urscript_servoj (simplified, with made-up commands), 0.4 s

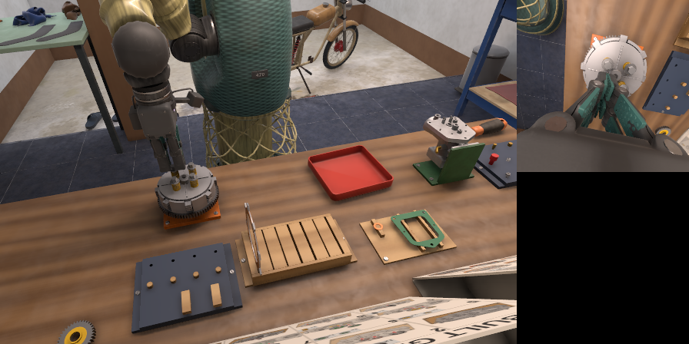R joints 157 19 3 104 -24 -55 107, 706 -342 113, 0 0 -100, 99 -14 0, 1. Torso joints 456. Base. Camera 1266 -307 529, -73 19 -65, 29 96 -4
servoj([2.7388, 0.3400, 0.0547, 1.8111, -0.4114, -0.9666, 1.8716])
rq_move(254)
set_torso([0.456])
set_base([0.000, 0.000, 0.0000])

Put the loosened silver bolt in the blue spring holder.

servoj([2.7085, 0.5307, 0.2293, 1.8106, -0.6579, -1.0683, 1.1771])
rq_move(255)
set_base([0.000, 0.000, -0.0001])
